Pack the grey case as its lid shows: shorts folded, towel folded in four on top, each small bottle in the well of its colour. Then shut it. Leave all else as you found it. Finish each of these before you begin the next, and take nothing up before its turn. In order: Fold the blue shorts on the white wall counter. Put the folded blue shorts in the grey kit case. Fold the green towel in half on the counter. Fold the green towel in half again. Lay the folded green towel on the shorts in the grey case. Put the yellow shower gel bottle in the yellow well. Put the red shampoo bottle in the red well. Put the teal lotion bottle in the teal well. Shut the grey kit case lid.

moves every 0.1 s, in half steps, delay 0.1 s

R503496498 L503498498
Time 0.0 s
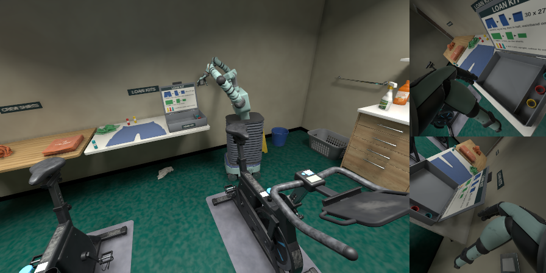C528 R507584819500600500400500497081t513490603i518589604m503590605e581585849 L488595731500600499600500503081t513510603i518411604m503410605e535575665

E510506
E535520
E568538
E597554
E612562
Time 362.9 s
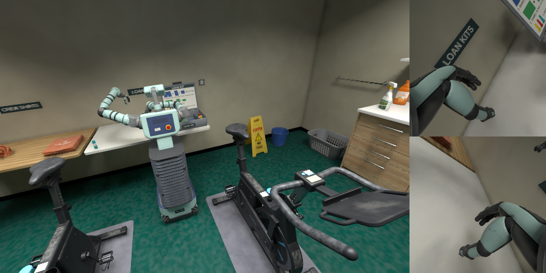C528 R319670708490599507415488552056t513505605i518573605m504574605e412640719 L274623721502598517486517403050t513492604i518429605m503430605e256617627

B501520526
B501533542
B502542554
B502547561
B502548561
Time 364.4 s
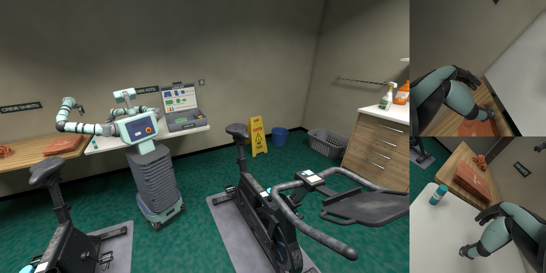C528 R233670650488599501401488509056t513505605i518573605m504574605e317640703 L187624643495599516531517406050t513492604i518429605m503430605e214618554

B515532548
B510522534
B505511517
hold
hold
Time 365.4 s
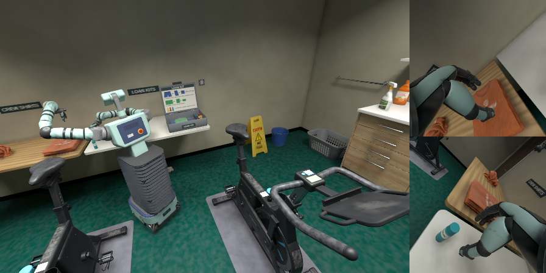C528 R214670631488599500401488496056t513505605i518573605m504574605e285640693 L169623617493598516542517411050t513492604i518429605m503430605e206617529

hold
hold
R498504496
R489512491
R485518487
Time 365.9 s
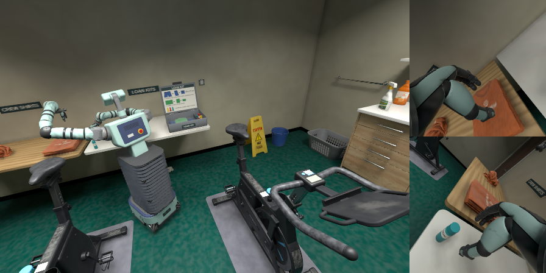C528 R213671630488599500401488496056t513505605i518573605m504574605e285641692 L170623617492598516542517411050t513492604i518429605m503430605e206617529

R482522484
R479524484499498502500
R480524483
R483520486
R489514491
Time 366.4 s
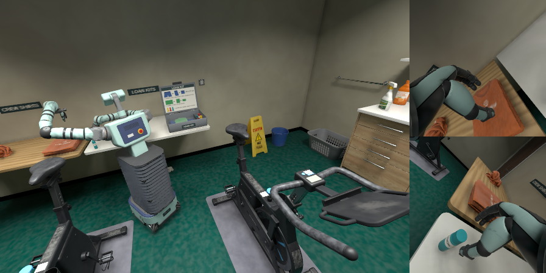C528 R207678626488599499401488495056t513505605i518573605m504574605e281645687 L170623617492598515542517411050t513492604i518429605m503430605e206617529

R497506495
hold
hold
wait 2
R503494500
hold
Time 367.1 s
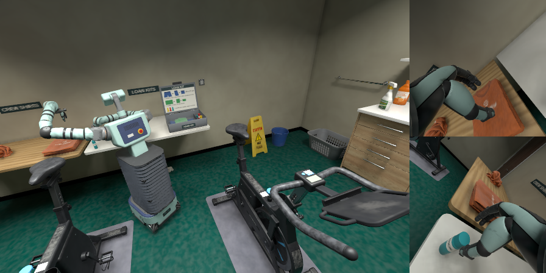C528 R205680625488599499401488495056t513505605i518573605m504574605e281647685 L170623617492598516542517411050t513492604i518429605m503430605e206617529

hold
hold
R503502500
R504508501
R504514501
R502520501
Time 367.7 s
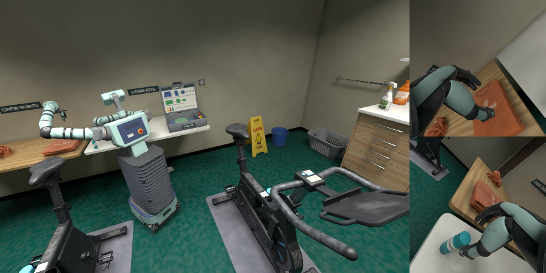C528 R206681625488599499401488495056t513505605i518573605m504574605e281647685 L170623617492598516542517411050t513492604i518429605m503430605e206617529

R502522501
R504522501
R504522498
R504522498
R503518500
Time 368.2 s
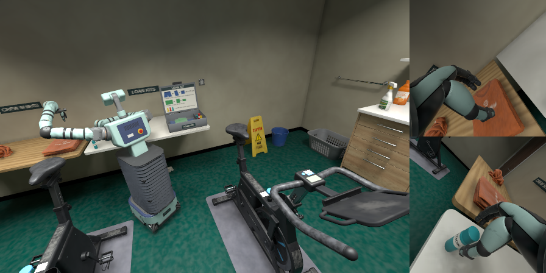C528 R205688625488599499401488495056t513505605i518573605m504574605e281652685 L170623617492598516542517411050t513492604i518429605m503430605e206617529

R502510501
hold
R504498501
hold
hold
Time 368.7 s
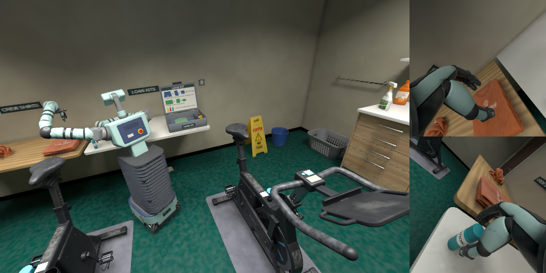C528 R206691625488599499401488495056t513505605i518573605m504574605e282654685 L170623617492598516542517411050t513492604i518429605m503430605e206617529

Rt500504500i500497500m500497500
Rt500506500i500495500m500495500
Ri500495500m500495500
Rt500505500i500495500m500495500
Rt500504500i500495500m500495500
Rt500504500i500495500m500495500
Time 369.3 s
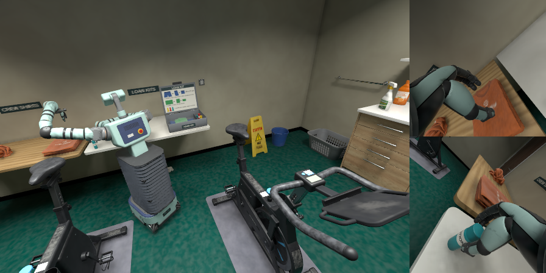C528 R206691625488599499401488495043t513511605i518567605m504567605e282654685 L170623617492598516542517411050t513492604i518429605m503430605e206617529

Rt499504500i500495500m500495500
Rt499504500i500495500m500495500
Rt500504500i500495500m500495500
Rt500504500i500495500m500495500
Rt500505500i500495500m500495500
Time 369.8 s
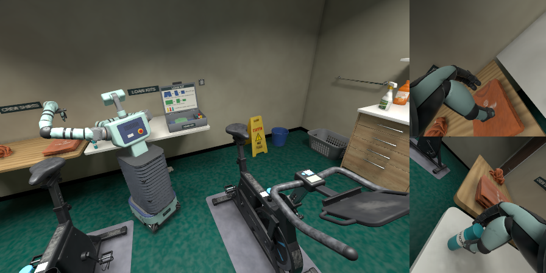C528 R206691625488599499401488495030t513517605i518559605m504560605e282654685 L170623617492598516542517411050t513492604i518429605m503430605e206617529

Rt500505500i500495500m500495500
Rt500500499i500494500m499500500
Rt500507498i500496498m500498499
R503498500t501515496i500493497m500496498
hold
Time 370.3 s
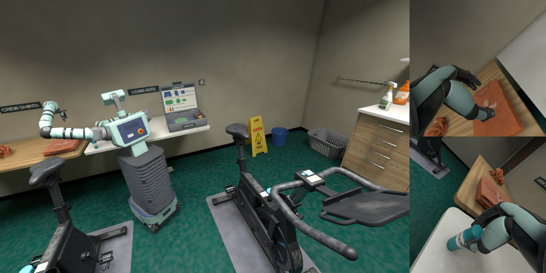C528 R206691625488599499401488495024t512519604i518555605m503556605e282654685 L170623617492598516542517411050t513492604i518429605m503430605e206617529

Ri499493498
Ri499492498
hold
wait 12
R503492500
R504476501
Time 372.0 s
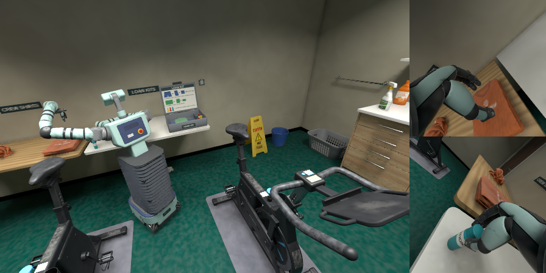C528 R205691625488599499401488495023t513520604i518555605m503556605e282654685 L170623617492598516542517411050t513492604i518429605m503430605e206617529

R506458505
R511444512500504500500
R516436522500508500500
R526440544500512500500
R535448563500514500500t502515497i500491498m501495499
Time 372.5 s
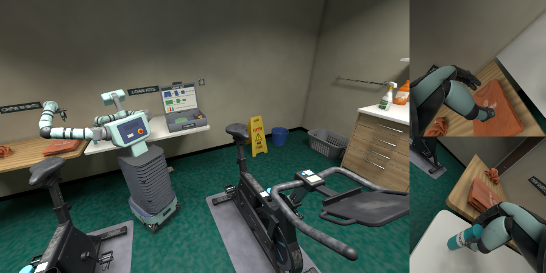C528 R208678629487599500401487499023t513520604i518555605m503556605e282647688 L170623617492598516542517411050t513492604i518429605m503430605e206617529

R542458577501516498500t502516496i500490497m501494498
R545466582501516498500t502518495i499488496
R546472578500516500500
R544478571500516500500
R544482571500516497500
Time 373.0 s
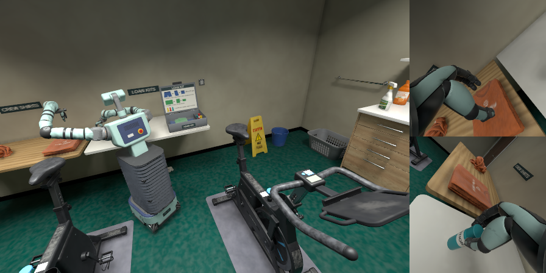C528 R219669650487599502402487514022t513521604i518555605m504556605e293640702 L170623617492598516542517411050t513492604i518429605m503430605e207617529

R546484572500514497500
R549484572501514498500
R549486572501516498500
R549488572501516498500
R552488572501514498500
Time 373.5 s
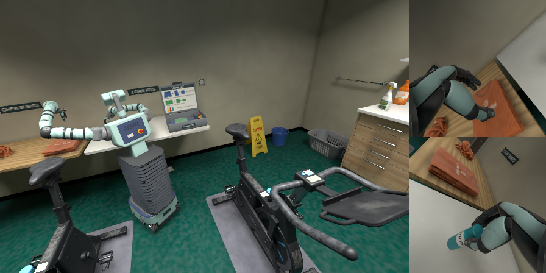C528 R232665670488599504405487528022t513521604i518555605m504556605e309637714 L170623617492598516542517411050t513492604i518429605m503430605e206617529

R552490572500514500500
R552490572498516499500
R553490573500516497500
R553490573501514498500
R552490572500514500500
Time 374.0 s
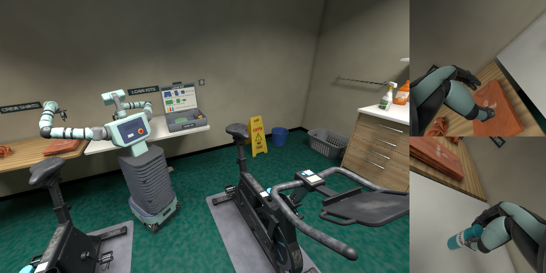C528 R246663690489599505410488541022t513521604i518555605m504556605e329634722 L170623617492598516542517411050t513492604i518429605m503430605e207617529

R552490572500516500500
R552490572501516498500
R550488568501514498500
R540490554500512500500
R528492538500508500500
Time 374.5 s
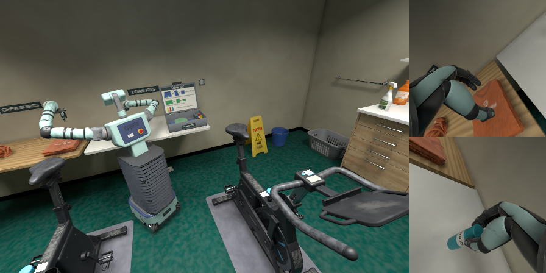C528 R259661710489599506416488553022t513521604i518555605m504556605e351631723 L170623617492598516542517411050t513492604i518429605m503430605e206617529

R514494520501504498500t501515496i500491497m500494498
Rt501512497i500493498m500495498
hold
hold
hold
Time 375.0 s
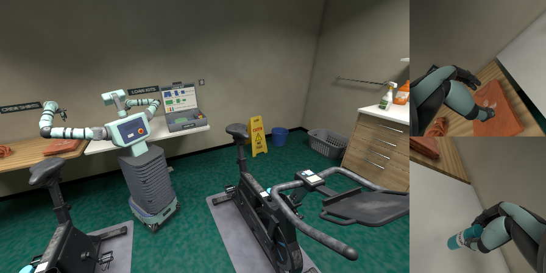C528 R262660713490599507418488555023t513520604i518555605m504556605e355630723 L170623617492599515542517411050t513492604i518429605m503430605e206617529

hold
hold
R500498497
hold
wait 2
R504496498 B498497496
